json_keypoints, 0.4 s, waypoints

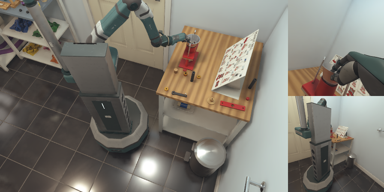R 279 -560 980, 40 -54 -74, -1 -81 59, 0, tips 13 39 124, 24 51 125, 3 53 125. Base. Camera -856 -416 2125, 50 9 -86, 7 -100 -6
{"arm": {"points": [230.2, -495.0, 1068.4, 278.9, -551.9, 974.1, 278.6, -568.1, 985.8], "thumb": [12.6, 38.7, 123.7], "index": [23.9, 50.5, 124.6], "middle": [2.7, 52.7, 125.5]}, "base": [0.0, 0.0, 0.000]}

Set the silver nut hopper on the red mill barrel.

{"arm": {"points": [230.6, -494.4, 1061.3, 279.0, -551.7, 967.1, 278.7, -567.8, 978.8], "thumb": [15.8, 67.6, 109.8], "index": [18.8, 33.7, 115.6], "middle": [5.2, 39.5, 117.5]}, "base": [0.1, 0.0, 0.000]}
